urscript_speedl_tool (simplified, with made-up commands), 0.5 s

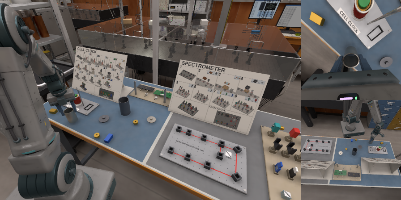R -438 523 569, 1 100 0, 90 -1 44, 49. Base. Camera 595, -1 62 78, 100 1 0

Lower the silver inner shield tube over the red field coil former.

speedl(in_tool([0.114, -0.042, -0.100, 0.01, 0.00, 0.00]), a=5)
rq_move(156)
set_base([0.000, 0.000, 0.000])
